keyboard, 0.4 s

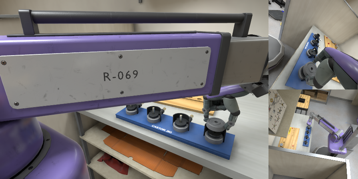R 218 282 397, 0 100 0, -69 0 72, 23, tips 14 15 122, 14 72 123, 7 33 70, -8 29 64, -17 31 57. Base. Camera 365, -3 39 92, 100 7 0

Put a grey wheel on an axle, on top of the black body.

> f6 thumb -1 -24 6 index -3 27 6 ring -1 0 1
